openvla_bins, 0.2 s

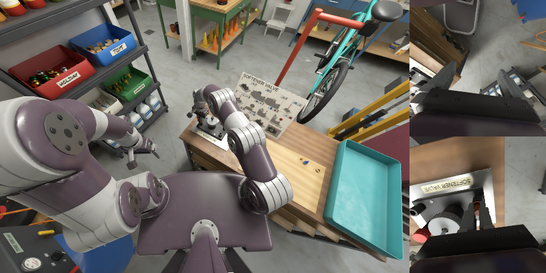R -28 -112 933, -1 49 87, -84 -48 26, 13. L -256 82 610, 0 48 88, -100 3 -1, 94. Base. Camera 855, 0 -48 -88

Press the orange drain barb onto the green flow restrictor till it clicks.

128 131 132 128 128 128 0 128 129 127 128 128 128 255 128 128 128
